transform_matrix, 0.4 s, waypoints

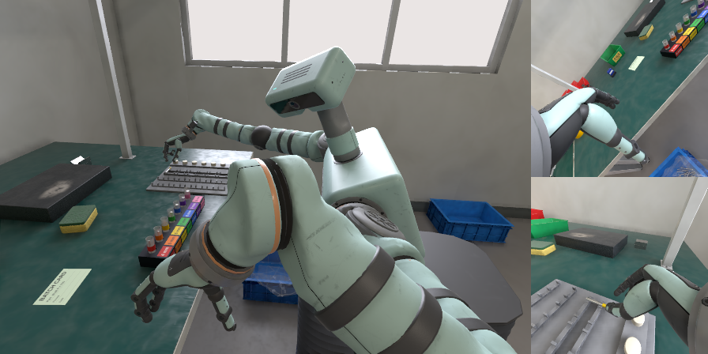R 793 -317 51, -6 64 -76, 100 9 0, 8, tips 13 25 104, 13 54 105, 5 37 63. L 355 434 194, 0 0 -100, -100 0 0, 81, tips 13 10 103, 18 -89 104, 3 -90 105. Base. Camera 224 648 494, 17 -88 -44, -98 -19 1
right matrix: -0.069 0.996 -0.062 0.793 0.760 0.093 0.643 -0.317 0.646 -0.003 -0.763 0.051; gripper: 0.008; thumb: 0.013 0.025 0.104; index: 0.013 0.054 0.105; middle: 0.005 0.037 0.063
left matrix: -0.001 -1.000 -0.001 0.355 -1.000 0.001 -0.001 0.434 0.001 0.001 -1.000 0.194; gripper: 0.081; thumb: 0.013 0.010 0.103; index: 0.018 -0.089 0.104; middle: 0.003 -0.090 0.105
base: 0.000 0.000 0.000

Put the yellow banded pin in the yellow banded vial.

right matrix: -0.072 0.996 -0.057 0.791 0.766 0.092 0.637 -0.303 0.639 0.003 -0.769 0.023; index: 0.012 0.054 0.105
left matrix: -0.001 -1.000 -0.002 0.355 -1.000 0.001 -0.002 0.434 0.002 0.002 -1.000 0.194
